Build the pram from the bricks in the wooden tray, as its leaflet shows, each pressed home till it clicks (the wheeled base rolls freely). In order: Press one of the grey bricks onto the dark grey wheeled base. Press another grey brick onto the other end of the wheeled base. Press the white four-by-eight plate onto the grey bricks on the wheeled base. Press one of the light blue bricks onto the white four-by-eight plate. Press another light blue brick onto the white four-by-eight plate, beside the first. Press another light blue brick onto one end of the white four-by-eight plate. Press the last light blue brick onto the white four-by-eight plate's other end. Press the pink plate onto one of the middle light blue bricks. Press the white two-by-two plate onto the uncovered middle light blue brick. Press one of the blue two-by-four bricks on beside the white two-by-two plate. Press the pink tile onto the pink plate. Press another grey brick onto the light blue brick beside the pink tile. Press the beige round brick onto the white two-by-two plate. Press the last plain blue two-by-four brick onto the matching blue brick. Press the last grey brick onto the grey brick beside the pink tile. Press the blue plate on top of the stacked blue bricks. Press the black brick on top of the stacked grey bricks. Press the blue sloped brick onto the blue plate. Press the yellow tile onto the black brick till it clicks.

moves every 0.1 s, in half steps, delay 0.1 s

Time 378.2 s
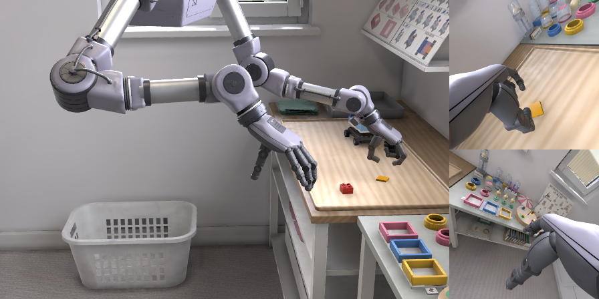C519 R529617541500600500595500469096t515488623i526605624m505606625r484606622l460602603e423569554 L624665683500600500408500539024t516481608i523427609m505456574r489460566l473463560e525596706

hold
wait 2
L502500501
hold
L502500501
hold
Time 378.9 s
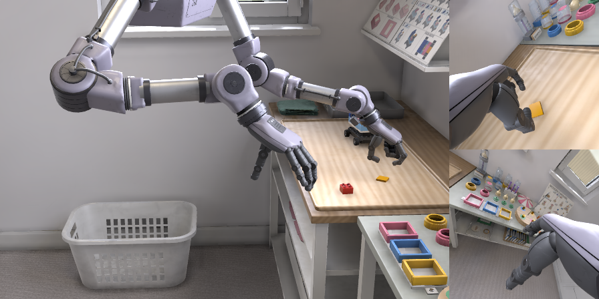C519 R529617541500600500595500469096t515488623i526605624m505606625r484606622l460602603e423569554 L624666683500600500408500539024t516481608i523427609m505456574r489460566l473463560e525596706

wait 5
L499514506
L498530513500502500500
L497546510
L498552504
L500544500
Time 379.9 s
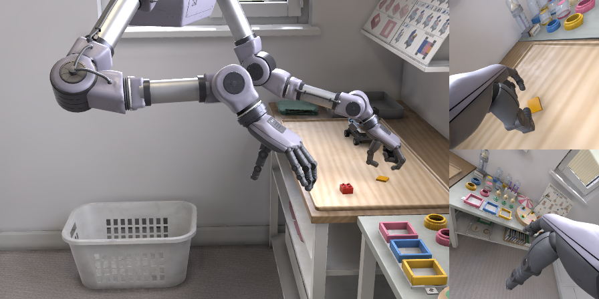C519 R529617541500600500595500469096t515488623i526605624m505606625r484606622l460602603e423569554 L623672684500600500408500540024t516481608i523427609m505456574r489460566l473463560e527595707

L500532500l500500499
L500516500
hold
hold
hold
